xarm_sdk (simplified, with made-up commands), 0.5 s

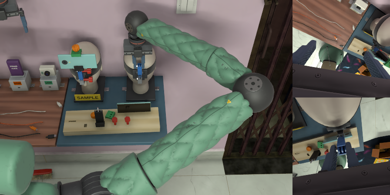R 636 -510 266, 0 -2 -100, -26 -97 2, 21. L 771 -43 436, 0 0 -100, 0 -100 0, 110. Camera -385 -261 1184, 66 -18 -73, -27 -96 -1
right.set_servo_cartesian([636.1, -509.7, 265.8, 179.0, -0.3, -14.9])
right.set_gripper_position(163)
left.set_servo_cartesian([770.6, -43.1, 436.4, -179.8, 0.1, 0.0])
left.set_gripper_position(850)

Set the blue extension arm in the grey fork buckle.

right.set_servo_cartesian([636.5, -509.0, 260.3, 179.7, -0.6, -14.9])
right.set_gripper_position(1)
left.set_servo_cartesian([770.7, -43.0, 436.4, -179.8, 0.2, 0.0])
